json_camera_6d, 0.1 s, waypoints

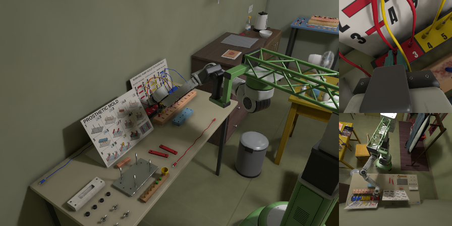R -134 -57 1875, -36 30 88, 84 -31 45, 12. Base. Camera 1086, -1 -82 -57
{"arm": {"position": [-0.134, -0.057, 1.875], "rotation": [-0.409, -0.902, 0.137, 0.839, -0.313, 0.445], "gripper": 0.012}, "base": [0.000, 0.000, 0.000]}

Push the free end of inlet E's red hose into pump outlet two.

{"arm": {"position": [-0.132, -0.052, 1.878], "rotation": [-0.413, -0.898, 0.154, 0.842, -0.311, 0.440], "gripper": 0.009}, "base": [0.000, 0.000, 0.000]}
